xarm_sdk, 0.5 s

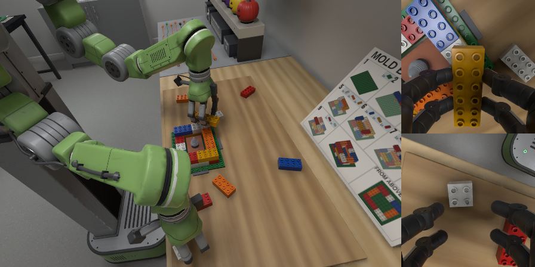R 379 -396 866, 0 1 -100, -42 91 1, 50, tips 18 -33 146, 18 33 147, -18 33 147, -18 -33 147. L 465 -43 899, 1 0 -100, 56 83 1, 25, tips 18 20 145, 18 -21 145, -18 -21 146, -18 20 145. Base. Camera 439 -561 1356, 1 70 -72, 99 -10 -9
right.set_servo_cartesian([378.8, -396.4, 865.9, 179.3, 0.2, -155.2])
right.set_gripper_position(335)
right.move_thumb(18.1, -32.9, 146.4)
right.move_index(18.4, 32.8, 146.8)
right.move_middle(-18.4, 33.5, 146.7)
right.move_ring(-18.4, -32.6, 146.6)
left.set_servo_cartesian([465.1, -42.7, 898.9, 179.6, 0.7, 146.0])
left.set_gripper_position(165)
left.move_thumb(18.1, 19.5, 145.1)
left.move_index(18.4, -21.0, 145.2)
left.move_middle(-18.4, -20.6, 145.5)
left.move_ring(-18.4, 19.9, 145.4)
base.move(0.0, 0.0, 0.0)

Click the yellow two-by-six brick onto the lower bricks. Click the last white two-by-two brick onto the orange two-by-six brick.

right.set_servo_cartesian([376.3, -407.9, 858.7, 180.0, 0.2, -154.7])
right.set_gripper_position(334)
right.move_index(18.4, 33.5, 146.6)
right.move_middle(-18.4, 33.4, 146.8)
right.move_ring(-18.4, -32.5, 146.7)
left.set_servo_cartesian([383.7, -98.3, 900.4, 180.1, 0.2, 100.4])
left.set_gripper_position(65)
left.move_thumb(18.1, -10.2, 129.0)
left.move_index(18.4, 22.4, 118.8)
left.move_middle(-18.4, 23.7, 118.2)
left.move_ring(-18.4, -24.0, 118.0)
base.move(0.0, 0.1, 0.0)
